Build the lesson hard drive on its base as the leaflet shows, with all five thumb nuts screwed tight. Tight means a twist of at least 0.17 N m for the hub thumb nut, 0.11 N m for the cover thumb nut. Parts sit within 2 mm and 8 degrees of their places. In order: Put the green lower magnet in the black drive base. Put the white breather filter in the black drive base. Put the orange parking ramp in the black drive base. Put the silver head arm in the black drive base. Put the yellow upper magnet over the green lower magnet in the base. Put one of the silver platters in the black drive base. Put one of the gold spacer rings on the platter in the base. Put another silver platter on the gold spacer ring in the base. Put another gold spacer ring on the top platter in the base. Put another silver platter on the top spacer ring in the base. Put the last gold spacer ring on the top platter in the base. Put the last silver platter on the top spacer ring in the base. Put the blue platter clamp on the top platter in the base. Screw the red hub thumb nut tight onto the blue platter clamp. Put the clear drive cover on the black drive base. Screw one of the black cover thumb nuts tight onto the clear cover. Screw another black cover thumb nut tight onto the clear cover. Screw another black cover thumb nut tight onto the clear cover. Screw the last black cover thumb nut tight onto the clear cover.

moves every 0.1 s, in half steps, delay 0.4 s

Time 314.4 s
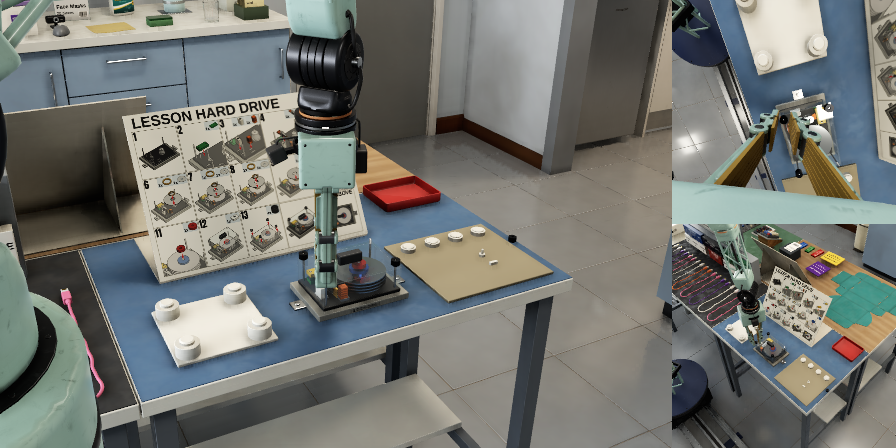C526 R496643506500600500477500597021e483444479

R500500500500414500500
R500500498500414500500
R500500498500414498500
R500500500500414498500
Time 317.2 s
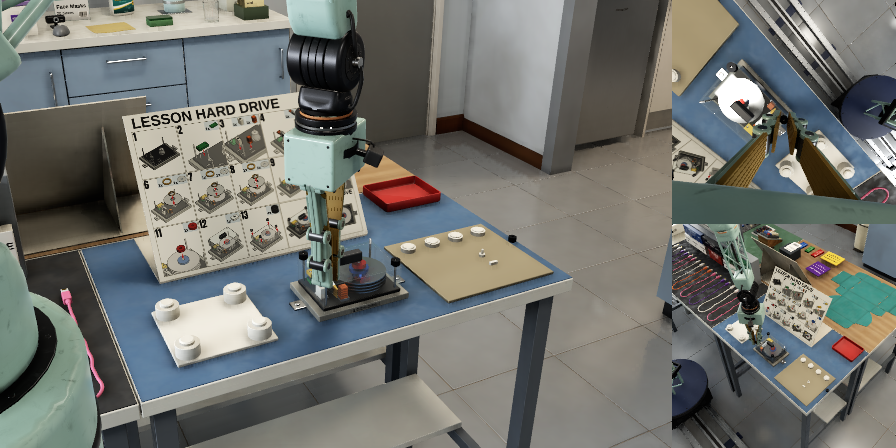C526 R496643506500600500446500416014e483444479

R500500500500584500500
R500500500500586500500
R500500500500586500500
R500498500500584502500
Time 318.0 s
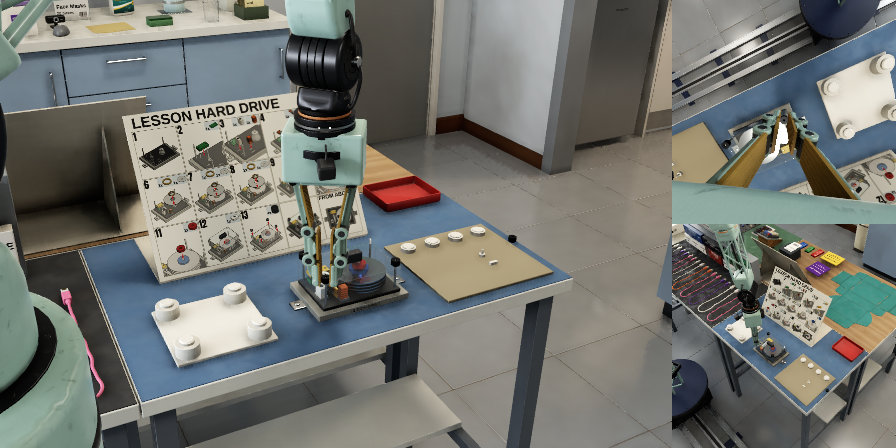C526 R496643506500600500401500516014e483444480

R500500500500584502500
R500500500500586502500
R500500500500586498500
R500500500500584498500
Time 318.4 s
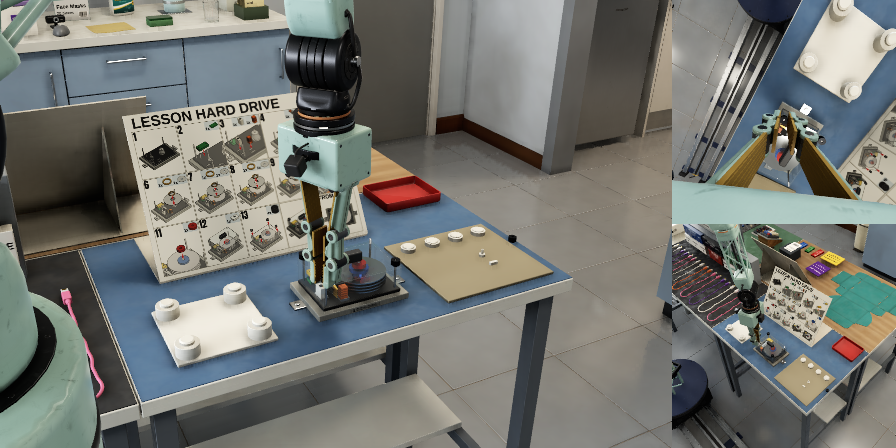C526 R496643506501600500434500575014e483444480

R500500500500584502500
R500500500500586502500
R502500500500586498500
R500500500500586498500
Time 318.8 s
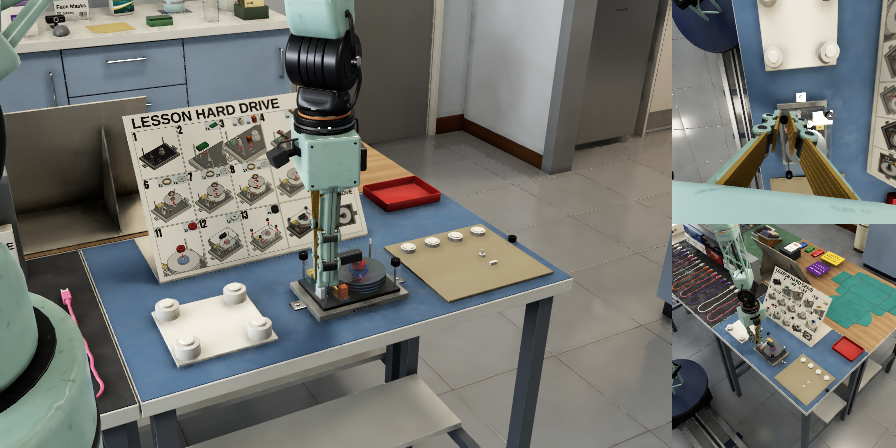C526 R496643506501600500490500599014e482444480

R500500500502586500500
R500500500502588500500
R500500500500588500500
R500500500498586502500
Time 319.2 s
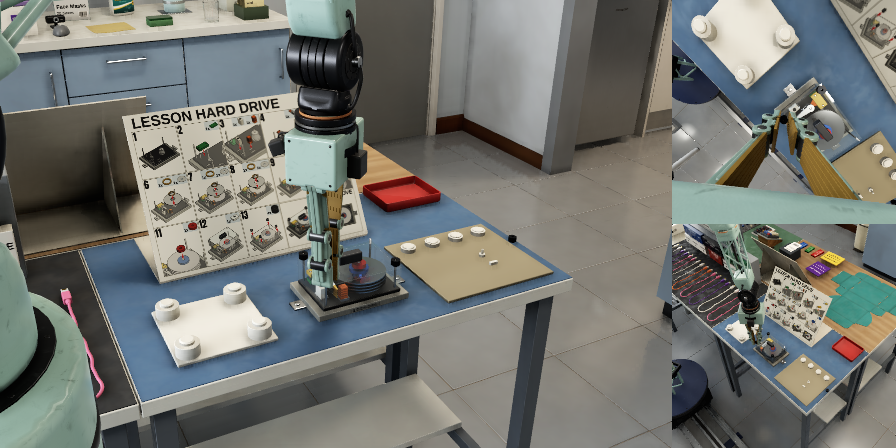C526 R496643506500600500549500587015e483444480

R500500500500582500500
R500500500502558500500
hold
hold
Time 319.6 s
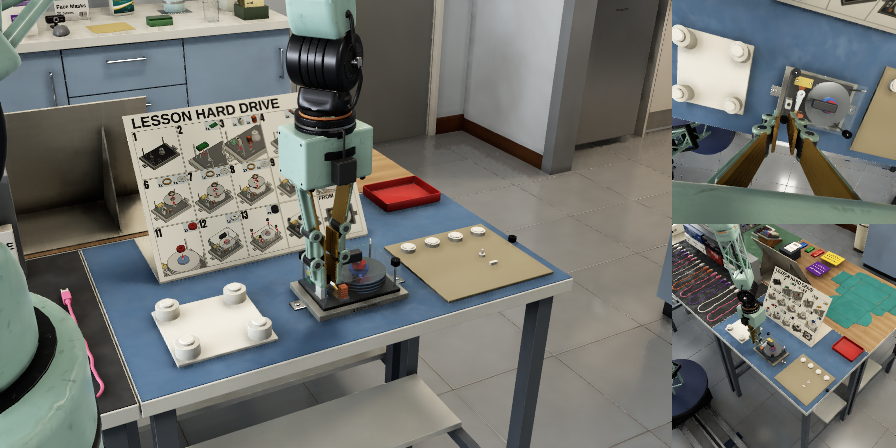C526 R496643506500600500591500542014e483444480

R500498500498500500500
hold
hold
hold
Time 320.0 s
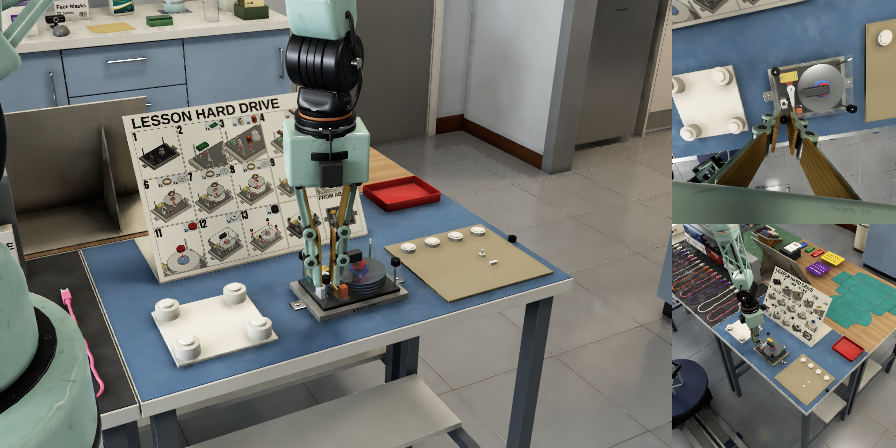C526 R496643506500600500598500518014e483444479

hold
R500500500498500500515
R500500500502500500511
hold
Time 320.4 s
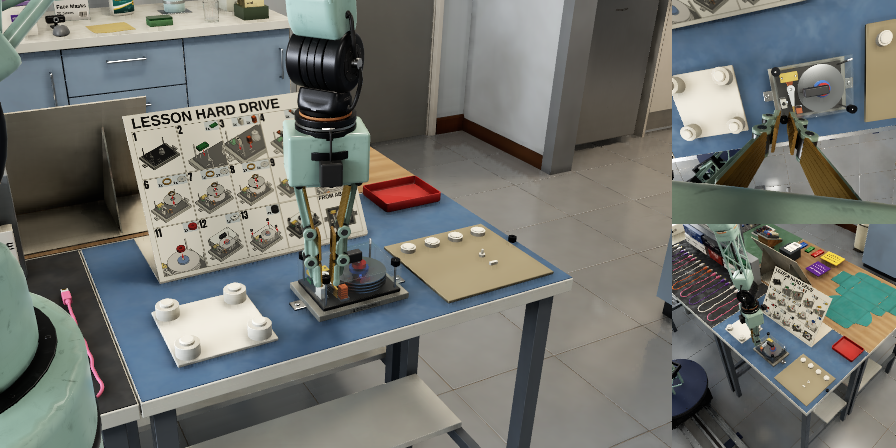C526 R496643506500600501598500517014e483444479

hold
R500494498
R500482500
R506470504500498500500
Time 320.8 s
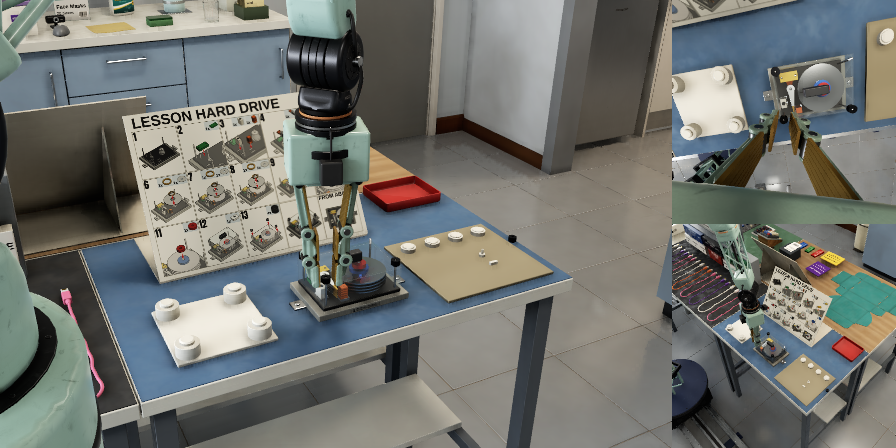C526 R496643506500600500598500518026e483444480

R520468514500488500500
R542474530500476500500
R566482548498462502500
R582490562498452500500
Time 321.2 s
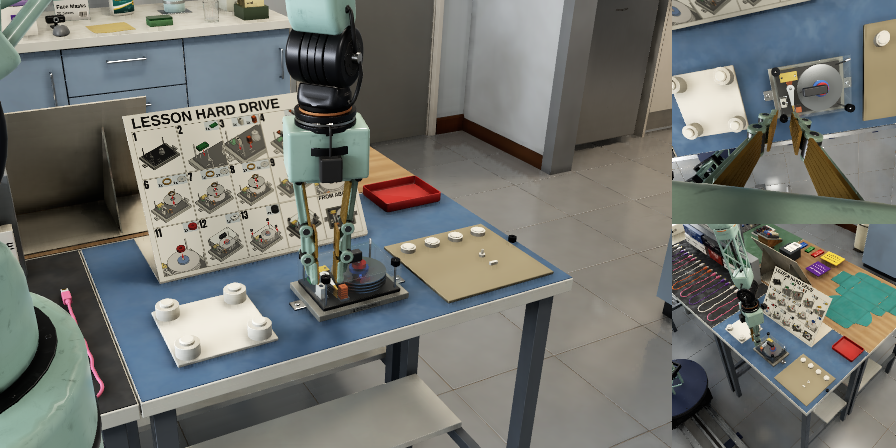C526 R496639506500600500598500518026e482441478

R590496566500448500500
R590498566502446500500
R592500566502446498500
R592502566502446498500
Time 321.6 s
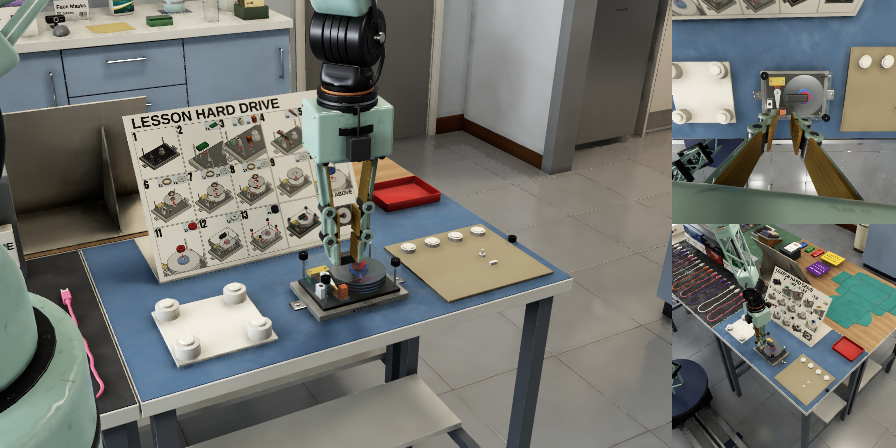C526 R508635515500600499591501542026e487441476

R590502566504446498500
R592502566504446496500
R592502566504448496500
R592502568504448496500
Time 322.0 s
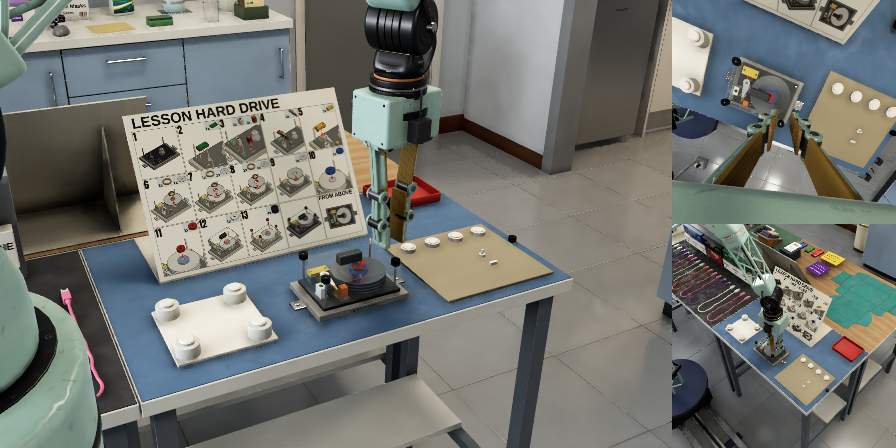C526 R526635529498600498568502573026e496450477

R592502566504448496500
R592504566504446496500
R592506566504446496500
R592510568504446496500
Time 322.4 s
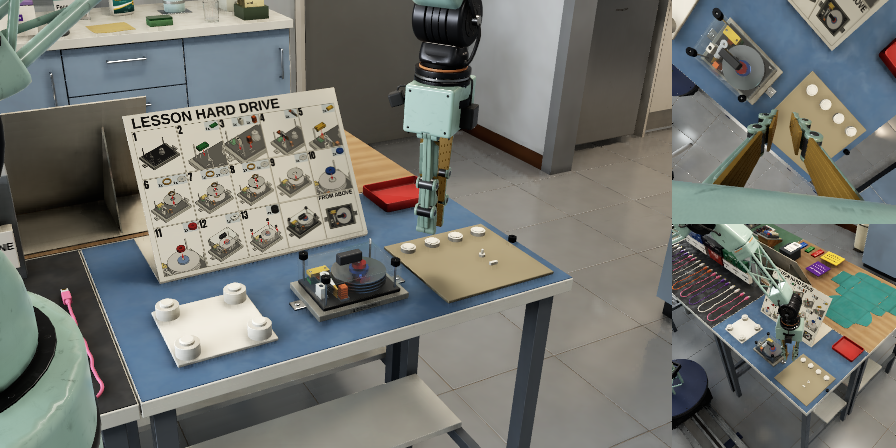C526 R543635541498600498539502592026e502458479

R590514568504448496500
R590520566506448496500
R586528562506450498500
R578536558506456496500
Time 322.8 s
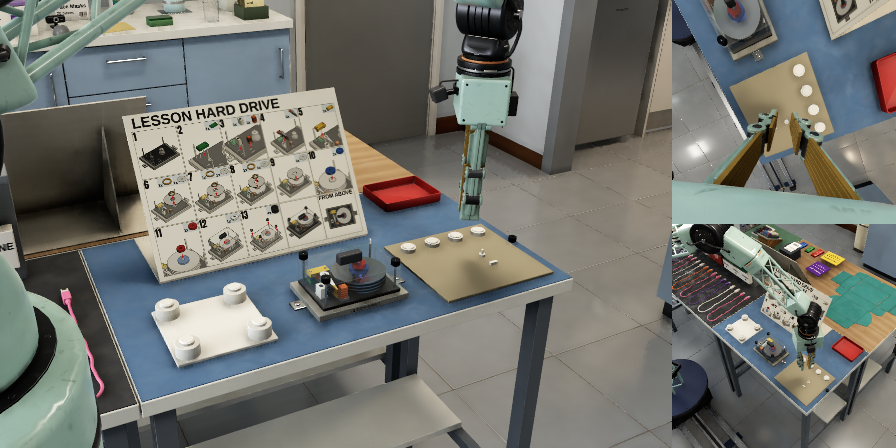C526 R564635557499600498496502600026e512477483

R562546548504464496500
R546548534504474496500
R528544520506486496500
R512532510
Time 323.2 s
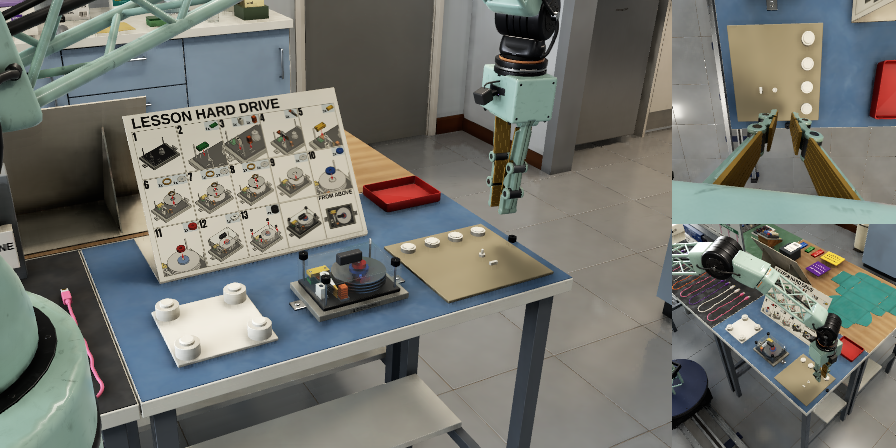C526 R581639570498600498461501592026e519502486

R502516506504500496500
hold
hold
R500498500
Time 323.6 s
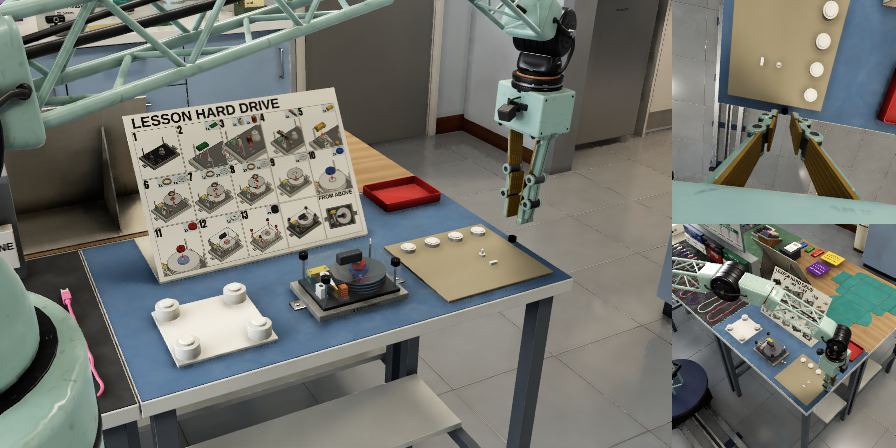C526 R587647574498600499450500587026e522520488

hold
hold
R500516500
R500530500
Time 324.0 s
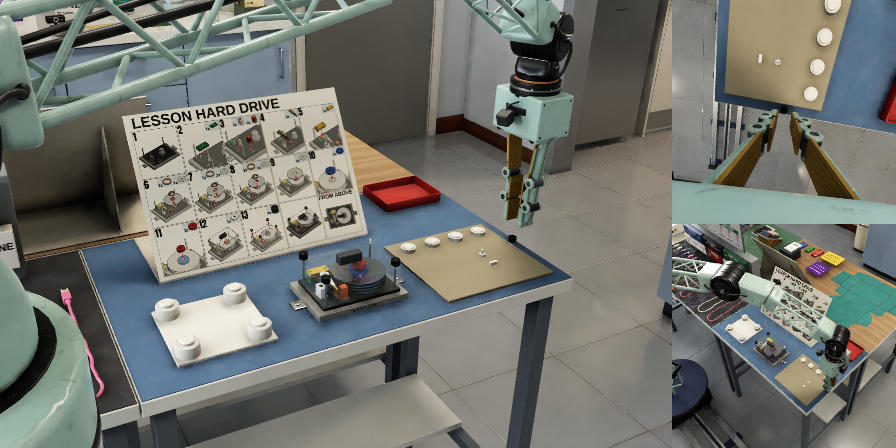C526 R587648575500600500450500587026e522519488

R502540500
R502536500
R502530500
R500528500
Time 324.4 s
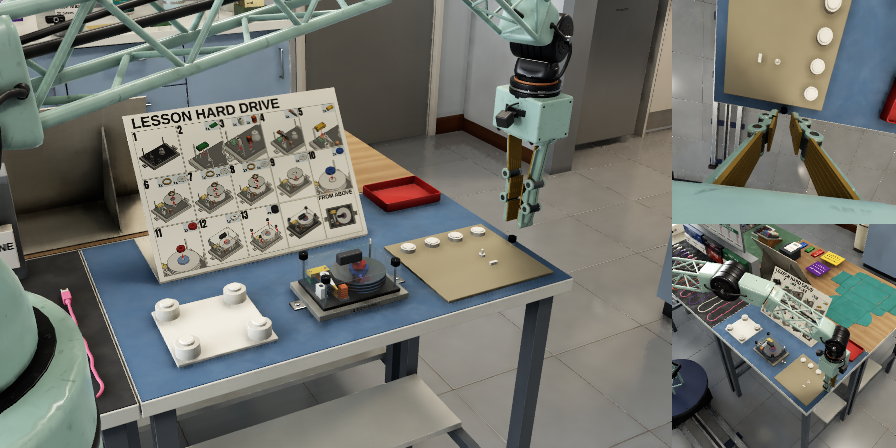C526 R587651575500600500450500587026e522521488

hold
hold
R500500500
hold
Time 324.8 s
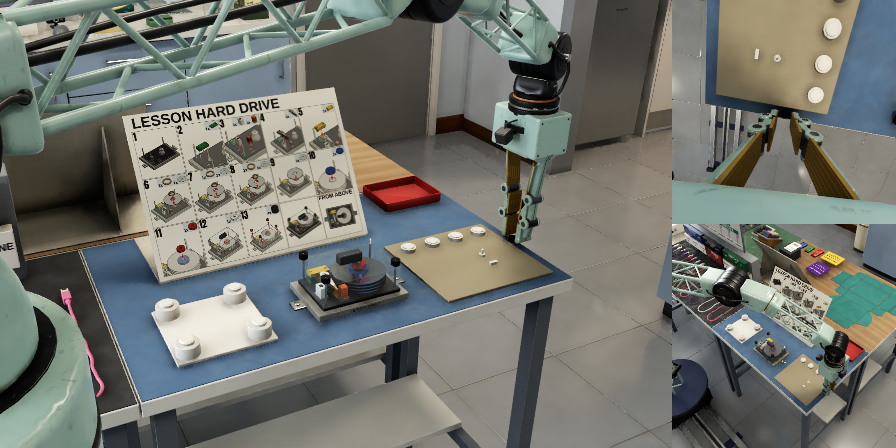C526 R587657575499600500450500587026e522526488

hold
hold
R500500500500500500474
hold
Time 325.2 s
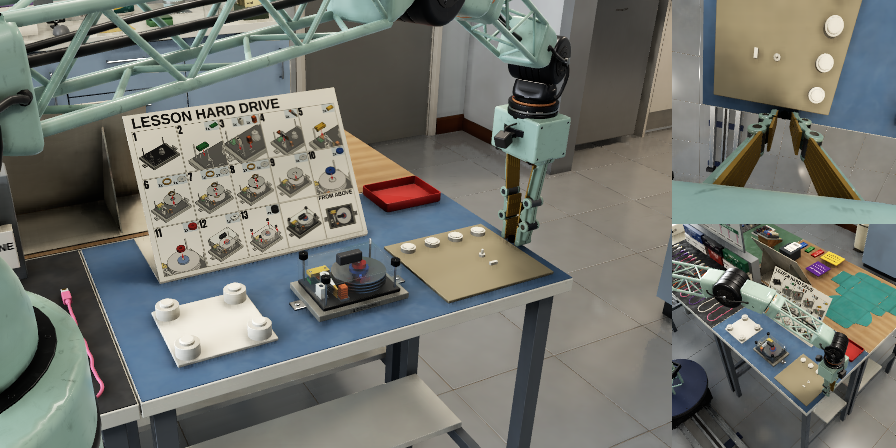C526 R588658575500600500450500587026e522527488

hold
hold
hold
hold
hold
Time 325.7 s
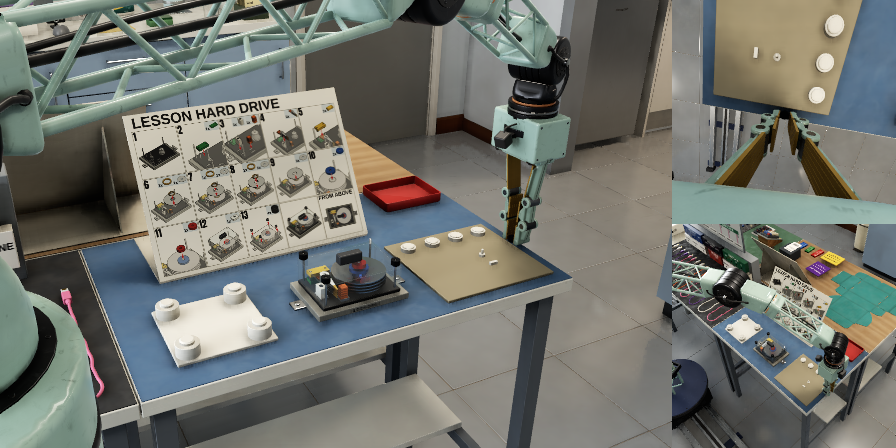C526 R588658575500600500450500587015e522527488

hold
R500484500
R498466498500496500500
R484438492500480500500
R468426486500460500500
R452428480498438500500
R442444472496426500500
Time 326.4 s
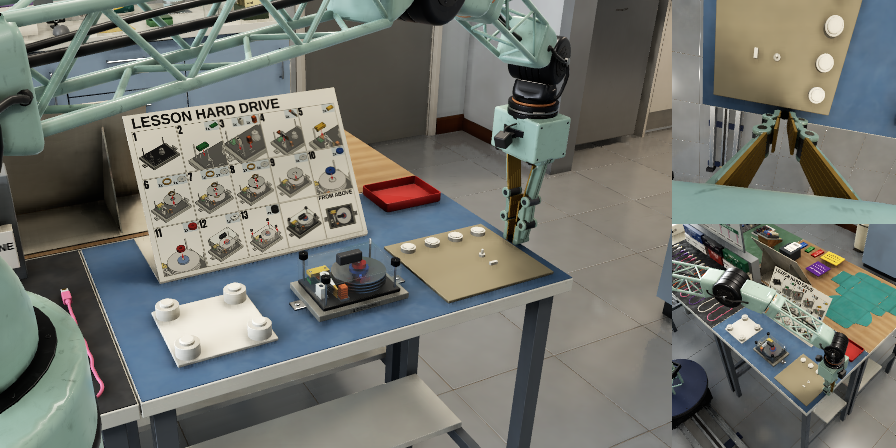C526 R588657575500600500450500587014e522523488

R436464470496420502500
R436472470496418502500
R436480472496416504500
R436488472496418502500
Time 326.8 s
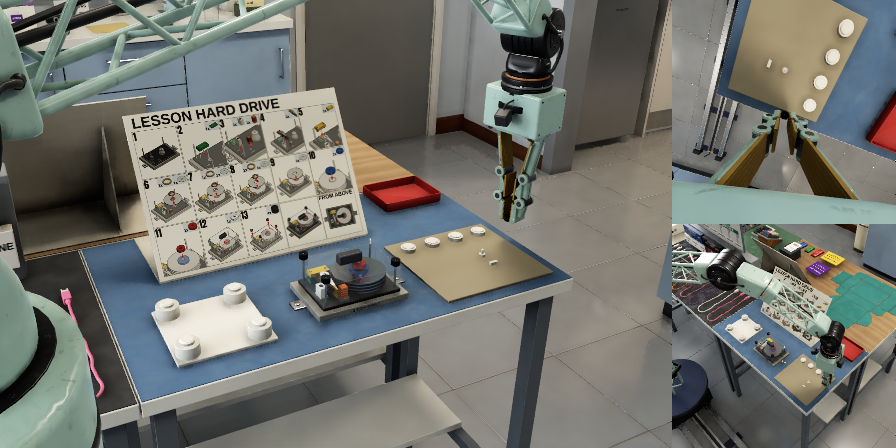C526 R580643571501600502424500565014e517498487

R436490472496418502500
R436492470496418502500
R436496472496418502500
R436498472496418502500
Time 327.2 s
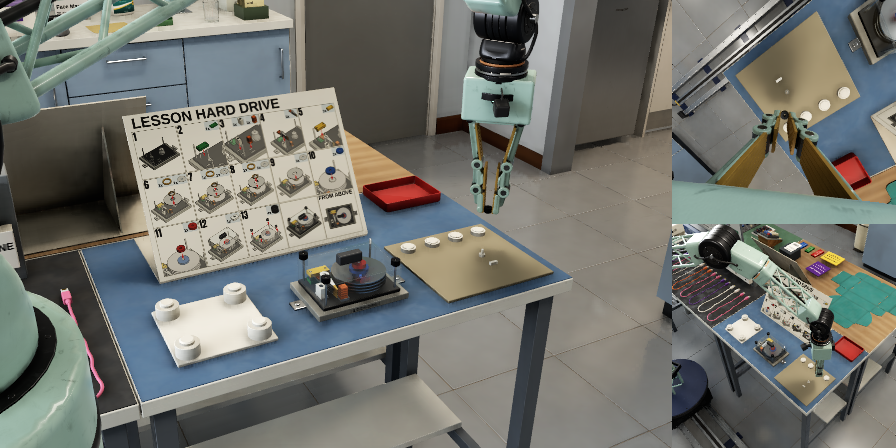C526 R569638566501600502402501519014e513485486

R438498472498418502500
R438498470498418502500
R436500470496418502500
R436500472496418502500
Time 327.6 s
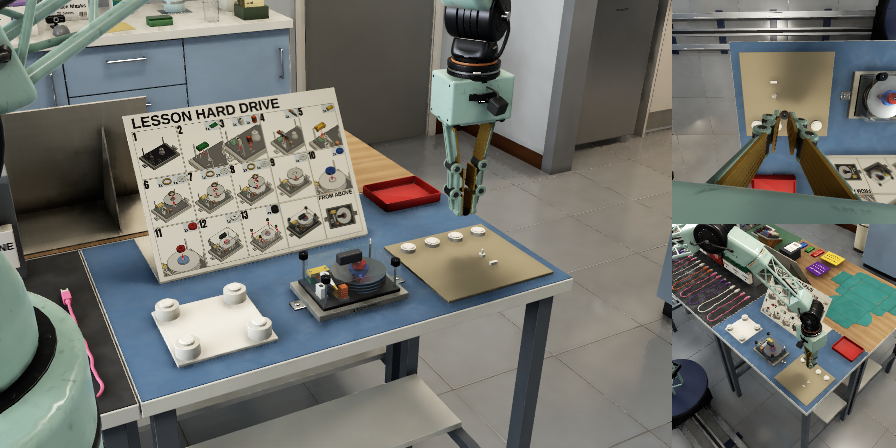C526 R556636560501600501408502460014e507473485

R436500472496418502500
R438500470498418502500
R436500472498418502500
R438500470498418502500
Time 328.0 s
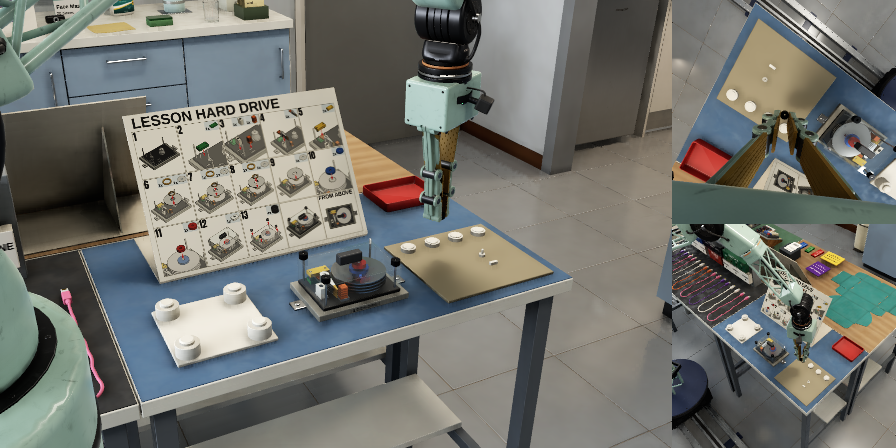C526 R541636553501600501453502412014e499463484

R438500472498418502500
R438502472498422502500
R444506474498430502500
R456508478498442502500
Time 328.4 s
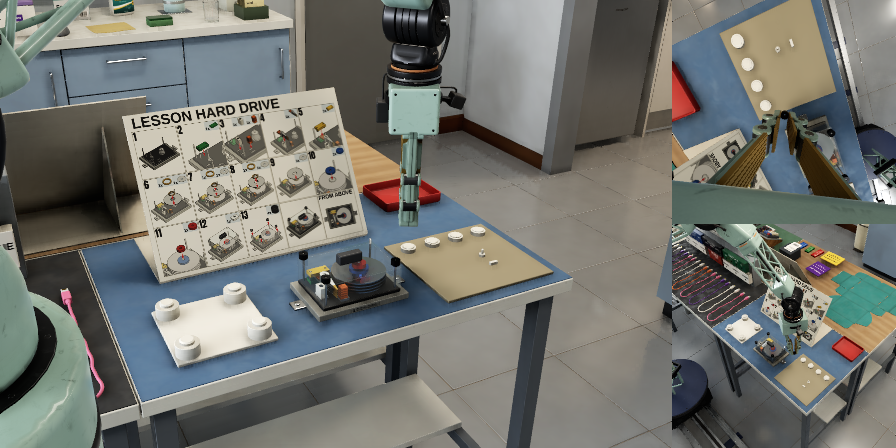C526 R528636546501600501512501401013e492456484

R470508486498460502500
R482510494498478502500
R492508496498490502500
hold
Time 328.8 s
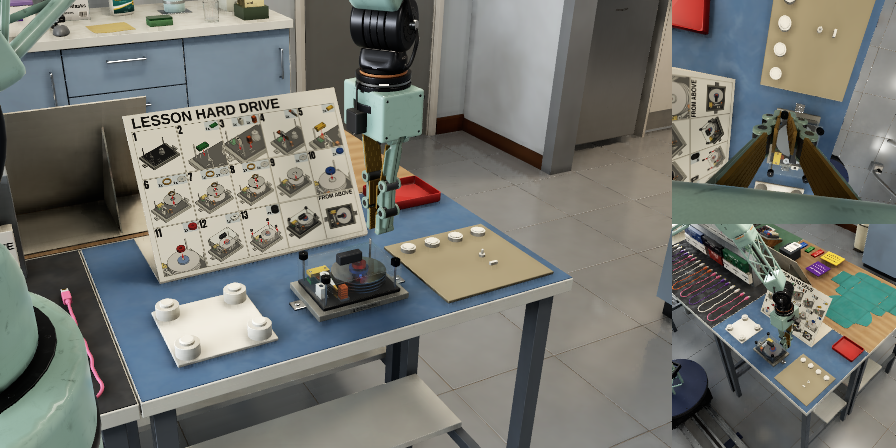C526 R516637540501600501561500421013e487452484

hold
hold
hold
hold
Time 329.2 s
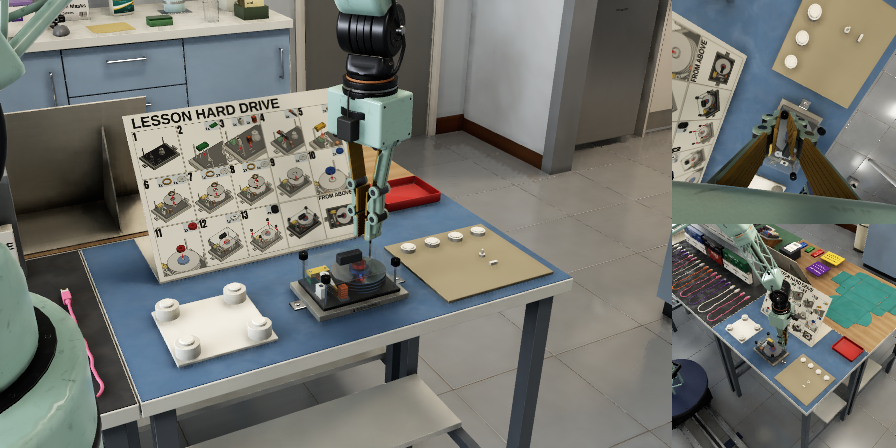C526 R513639539500600500573500431013e486453484

hold
R500506500
R500510498
R500512500
R500510500
R500512500
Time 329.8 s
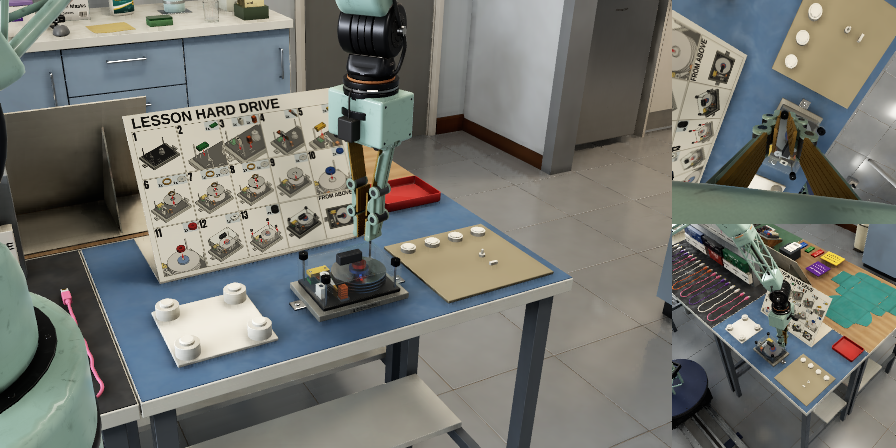C526 R513639539500600500572500431013e486453484

R500514500
R500510500
R500504500
hold
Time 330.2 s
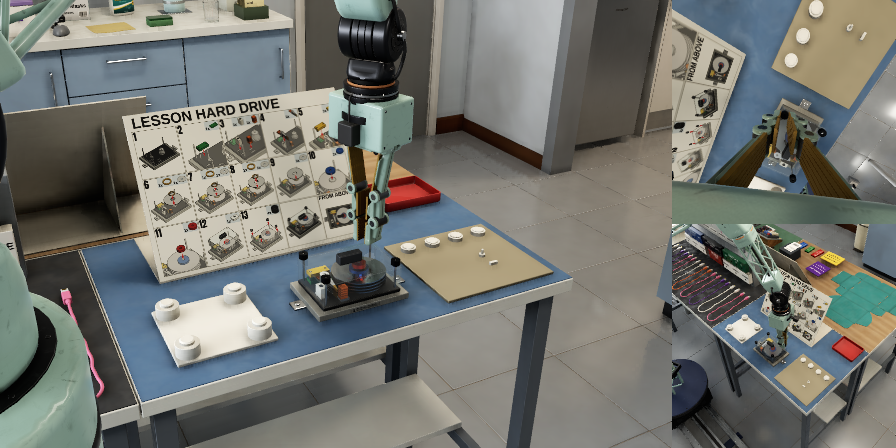C526 R513641539500600500572500431013e487455485

hold
R498502502500534500500
R498502504500568500500
R496502506500584500500
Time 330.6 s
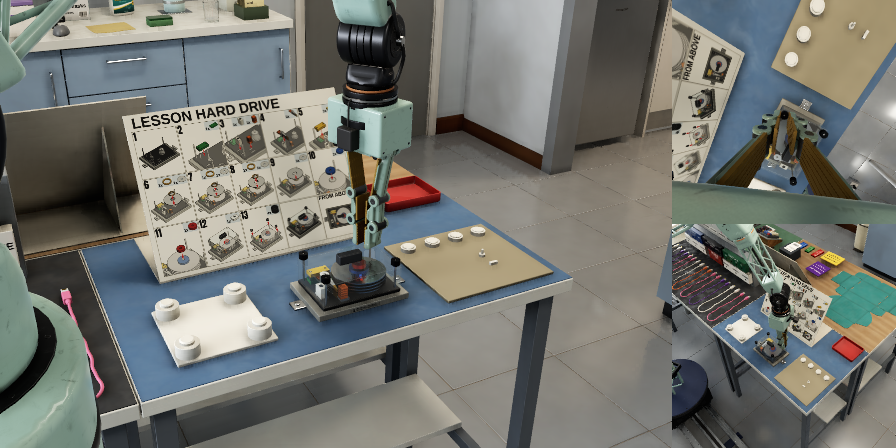C526 R513642539500600500572500431013e487455486

R498502506502582502500
R498502506502584502500
R500502506502584502500
R500502506500584500500
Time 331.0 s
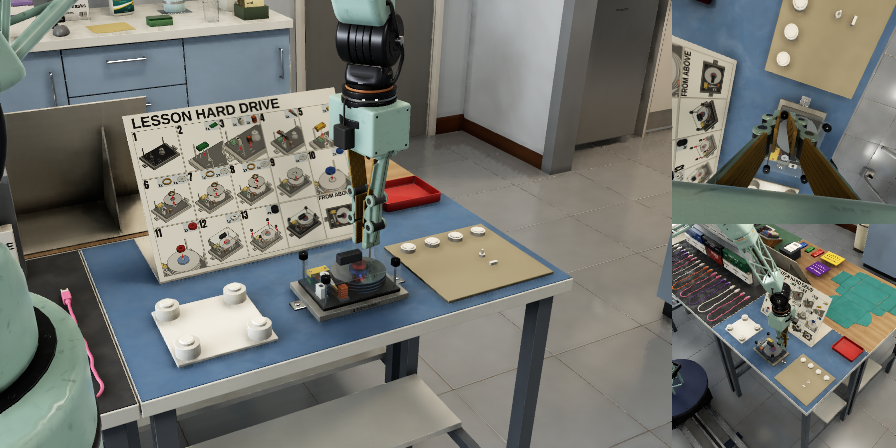C526 R512642539501600500548499412013e486456486

R502500506500584500500
R502500506500584500500
R502500506502582500500
R504500504502582500500
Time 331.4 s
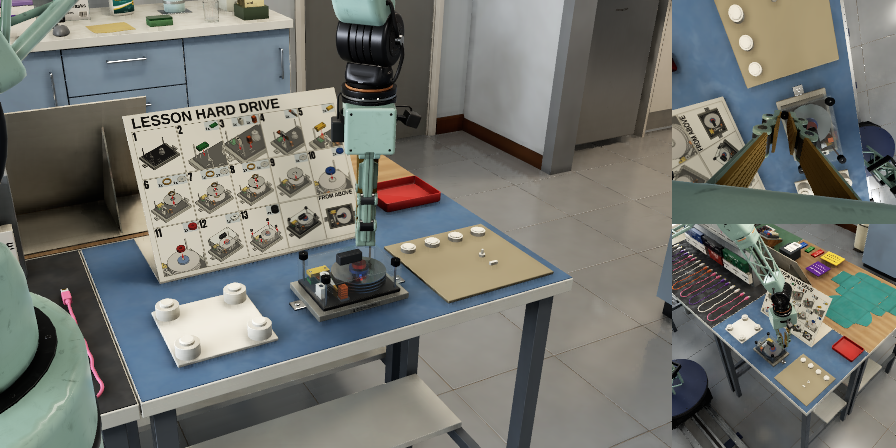C526 R512642541500600500489500401013e486456487

R504500504502584500500
R506500504500584500500
R506500502500584498500
R506500502500584498500
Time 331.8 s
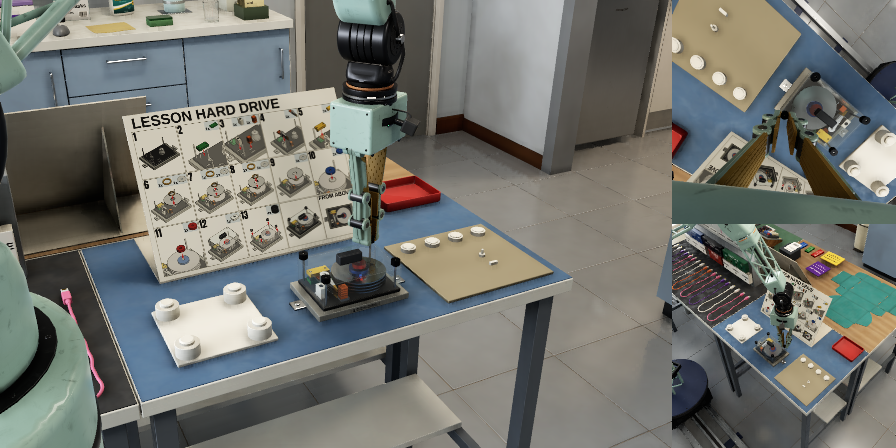C526 R513642542500600500435500424013e486457487

R506500500500584500500
R506500500500582500500
R506500498500582500500
R504500498500584498500
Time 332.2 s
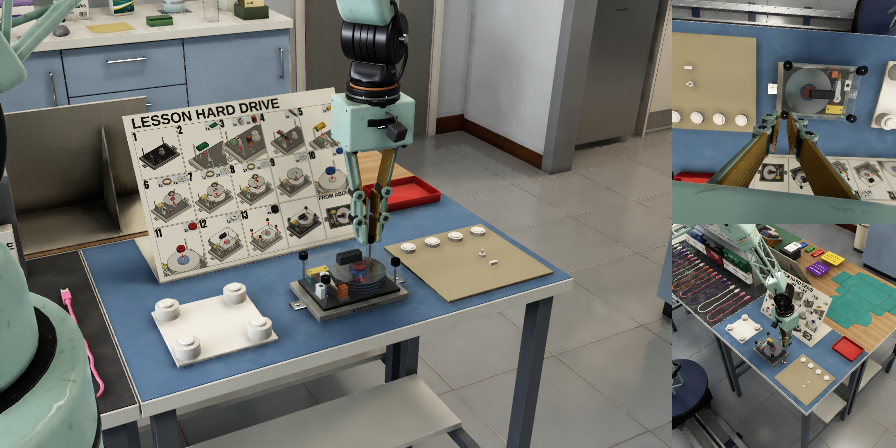C526 R514642543500600500403500476013e487457487

R504500498500584500500
R504500496500582500500
R504500496500582500500
R502500496498584500500
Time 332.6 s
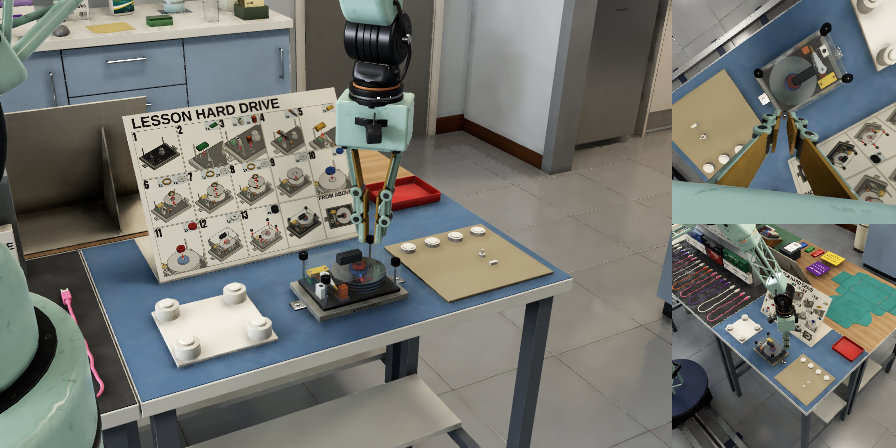C526 R515642543500600500406499535013e488457487

R502500496498584500500
R502500494500584500500
R500500494500584500500
R500500494500582500500
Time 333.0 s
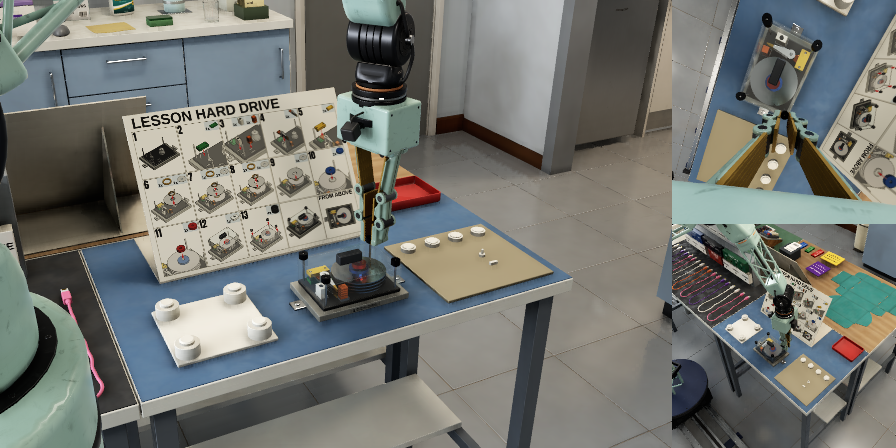C526 R516643542500600501443499582013e489457486

R498500496498582502500
R498500496498584500500
R496500496498584500500
R496500496500584500500
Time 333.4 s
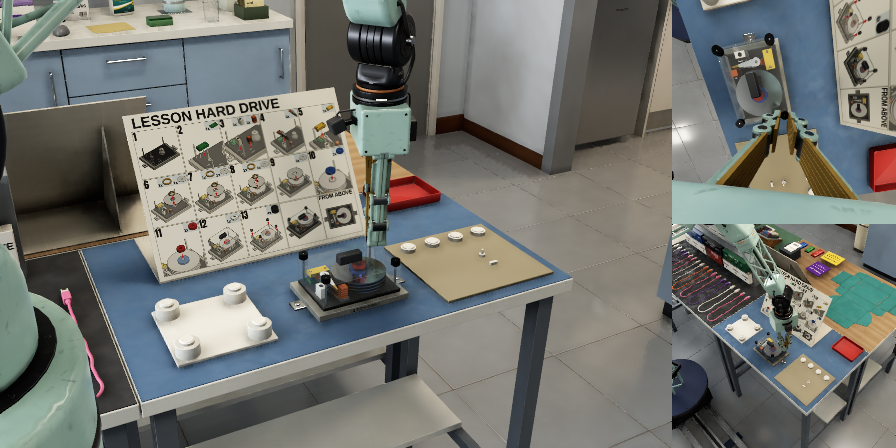C526 R517643540500600501501499600013e489457485

R496500496502584502500
R494500496502584502500
R494500498500584502500
R494500500498582502500
